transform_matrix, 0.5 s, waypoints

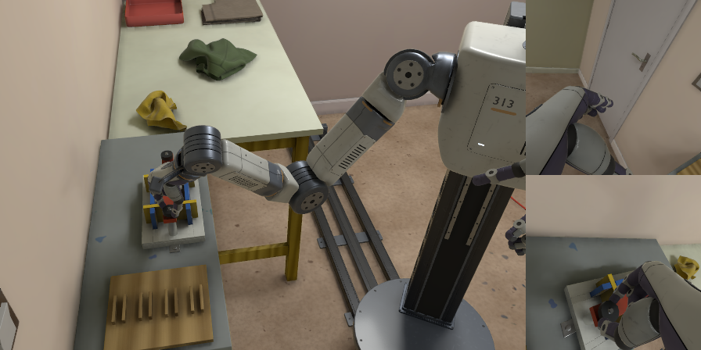R 399 -634 99, 1 1 -100, -25 -97 -1, 11, tips 17 30 124, 15 67 124, 7 45 63, -10 43 56, -22 41 51. L 433 -47 358, 36 -75 -56, -91 -42 -3, 96, tips 15 12 123, 21 -106 124, 4 -106 125, -13 -107 122, -28 -104 102. Base. Camera 1000 -169 811, -71 -29 -64, -39 92 1
right matrix: 0.968 -0.252 0.008 0.399 -0.252 -0.968 0.008 -0.634 0.006 -0.010 -1.000 0.099; gripper: 0.011; thumb: 0.017 0.030 0.124; index: 0.015 0.067 0.124; middle: 0.007 0.045 0.063; ring: -0.010 0.043 0.056; little: -0.022 0.041 0.051
left matrix: 0.215 -0.909 0.356 0.433 -0.520 -0.415 -0.746 -0.047 0.827 -0.025 -0.562 0.358; gripper: 0.096; thumb: 0.015 0.012 0.123; index: 0.021 -0.106 0.124; middle: 0.004 -0.106 0.125; ring: -0.013 -0.107 0.122; little: -0.028 -0.104 0.102
base: 0.000 0.000 0.000

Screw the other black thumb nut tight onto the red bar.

right matrix: 0.968 -0.250 0.008 0.399 -0.250 -0.968 0.009 -0.635 0.006 -0.010 -1.000 0.100; gripper: 0.016; thumb: 0.017 0.026 0.124; index: 0.015 0.071 0.124; ring: -0.011 0.042 0.057; little: -0.021 0.041 0.051
left matrix: 0.215 -0.909 0.356 0.434 -0.520 -0.415 -0.746 -0.048 0.827 -0.025 -0.562 0.358
